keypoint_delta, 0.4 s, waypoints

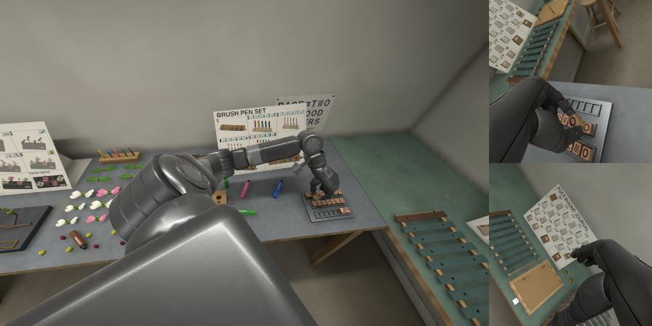R 604 191 -173, 0 100 0, 84 0 55, 96, tips 15 -12 123, 21 106 124, 4 106 125, -13 107 122, -28 104 102. L 276 567 340, 0 100 0, -76 0 65, 6, tips 15 -32 124, 16 -60 125, 7 -45 63, -10 -43 56, -22 -42 50. Base. Head 57 48. Camera 671, 0 75 66, 100 0 0

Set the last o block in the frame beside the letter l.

R501501500500499499500499500 L581520474516500503488500498t504468485i506530485m500501500r500501500l500500500 B500500500
